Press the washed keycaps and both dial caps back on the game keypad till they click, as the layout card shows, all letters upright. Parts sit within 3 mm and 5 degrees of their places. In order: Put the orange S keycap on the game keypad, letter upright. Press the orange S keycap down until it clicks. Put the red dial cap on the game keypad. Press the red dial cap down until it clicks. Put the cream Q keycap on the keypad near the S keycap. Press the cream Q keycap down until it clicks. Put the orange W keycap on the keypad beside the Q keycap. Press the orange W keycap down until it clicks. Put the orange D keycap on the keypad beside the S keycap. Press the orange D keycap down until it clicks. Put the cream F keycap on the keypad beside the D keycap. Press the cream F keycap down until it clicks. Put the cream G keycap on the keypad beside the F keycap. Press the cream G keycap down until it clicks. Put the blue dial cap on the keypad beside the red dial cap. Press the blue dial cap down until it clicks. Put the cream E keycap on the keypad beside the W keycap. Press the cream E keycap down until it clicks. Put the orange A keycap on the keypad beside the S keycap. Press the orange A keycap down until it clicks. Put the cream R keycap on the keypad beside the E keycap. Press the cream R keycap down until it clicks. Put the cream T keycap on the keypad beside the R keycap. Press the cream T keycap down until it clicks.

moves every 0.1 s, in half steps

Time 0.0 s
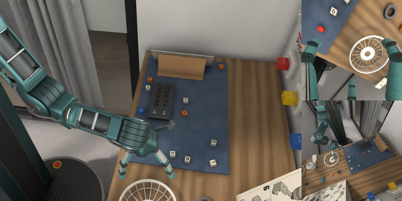C548 R497702366511599494495494400148t500416653i573542653m427542653e430645382

hold
R500488500499500497500t500506500i495497500m505497500
R498472499498500495500t500512500i490494500m510494500
R483462494496502481500t500511500i490494500m510494500
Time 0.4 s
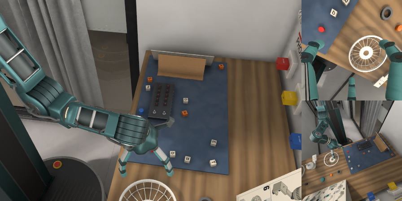C548 R497698366514599492494493400135t500424653i565538653m435538653e429646382

R459460484490506464500t500509500i491495500m509495500
R438460478486512454500t500506500i491495500m509495500
R410460467482518448500t500505500i491495500m509495500
R386462456479524449500t500505500i491495500m509495500
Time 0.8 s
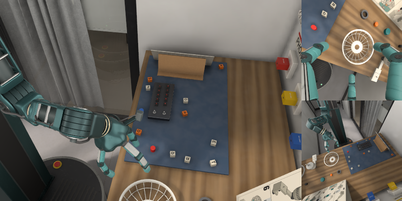C548 R482689360545587479481486403113t500433653i555532653m445532653e406655391

R376468450484530464500t500507500i491495500m509495500
R376476448490534481500t500508500i491495500m509495500
R379480447494540493500t500508500i490494500m510494500
R379482447496544499500t500508500i490494500m510494500
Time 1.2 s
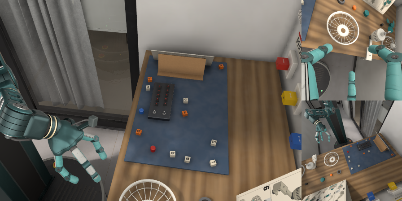C548 R455683349548578461454484413090t500442653i544525653m456525653e387657408

R377482446497546501500t500508500i490494500m510494500
R375484445499548502500t500508500i490494500m510494500
R375484445499554504500t500508500i489494500m511494500
R379486447496556505500t500511500i489494500m511494500
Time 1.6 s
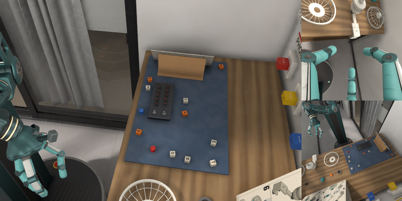C548 R428679337530578445426483435065t500452653i532519653m468519653e389655417

R385490449496554505500t500512500i489493500m511493500
R394494453497548501500t500513500i489494500m511494500
R422498463497534497500t500513499i494497499m506497499
R451504477497520497500t500513499i496497499m504497499
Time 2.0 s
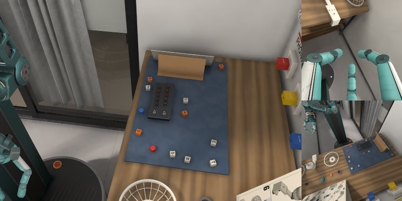C548 R409678328514577438411483459038t500468653i521512653m479512653e394655418

R476504489t500503499i495497498m505497498
R493502497500504500500t500510496i483490492m517490492
Rt500503500i499500500m501500500
Rt500502501
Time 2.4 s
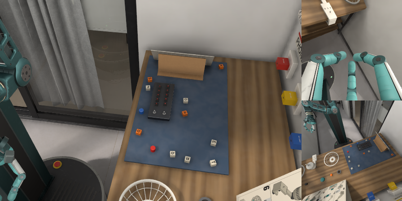C548 R407679328513577437409483461020t500476651i513508649m487508649e395655418

Rt500500502
Rt500502499i498499499m502499499 B500500504
Rt500511495i485491492m515492492 B500500512
Rt500501500i499499500m501499500 B500500521
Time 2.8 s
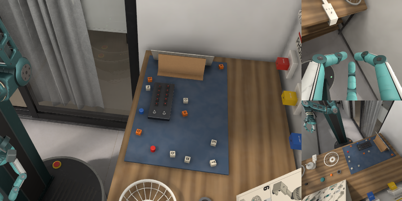C548 R409679328514577437410483459012t500481649i510506648m490506648e395655418

Rt500505499i495497498m505497498 B500500529
Rt500495503i510506505m490506505 B500500537
Rt500497502 B500500545
B500500552
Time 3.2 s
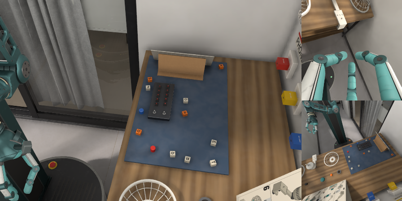C548 R418679333521577439416483449025t500478652i517510652m483510652e393655420

R502500501 B500500558
B500500564
B500500568
B500500573
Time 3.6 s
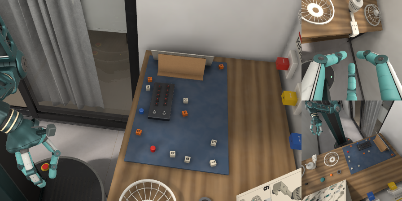C548 R430679342531577444425483436028t500477652i519511652m481511652e390655424

B500500577
R499500502500498500500 B500500580
B500500582
B500500583
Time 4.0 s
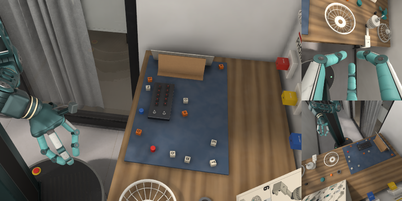C548 R445679360545577455446483418028t500477652i519511652m481511652e386655428

B500500584
B500500583
B500500582
B500500579
